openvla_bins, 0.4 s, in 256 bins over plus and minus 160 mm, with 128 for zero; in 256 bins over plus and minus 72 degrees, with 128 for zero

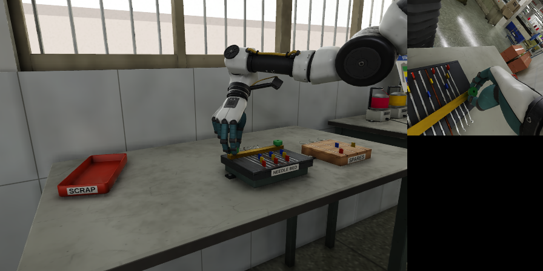R 82 34 678, 2 97 23, -51 21 -83, 18, tips 16 30 124, 24 64 125, 6 63 125, -10 43 56, -22 42 51. Base. Camera 267, -4 -97 -23

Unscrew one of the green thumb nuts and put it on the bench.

129 127 128 128 119 126 81 128 114 131 129 137 129 128 138 130 128 126 130 127 127 129 128 128 128
